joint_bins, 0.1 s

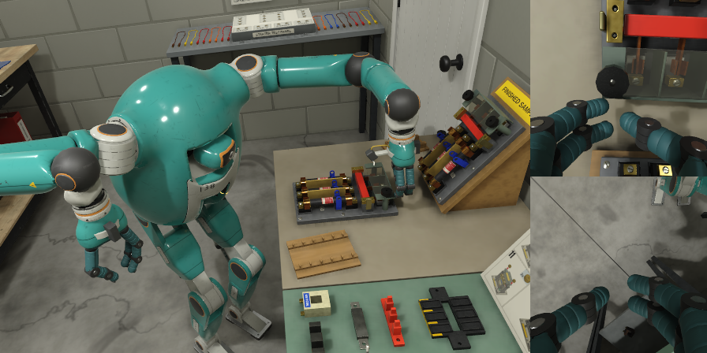R joints 105 121 -65 126 116 -95 -60, 332 -404 173, 0 0 -100, -5 100 0, 17, tips 0 -17 145, 12 16 146, -12 16 147. L joints 101 60 -63 84 87 -97 -1, 588 224 74, 4 4 -100, -67 74 0, 7, tips 0 10 140, 12 -17 145, -12 -12 143. Torso joints 409. Base. Camera 965 -594 772, -59 56 -59, 74 66 -11

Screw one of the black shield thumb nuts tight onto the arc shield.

128 128 128 128 128 128 128 33 128 128 128 128 128 128 128 128 128 128 128 128 127 128 128 127 9 128 128 128 128 128 128 128 128 128 128 128 128 128
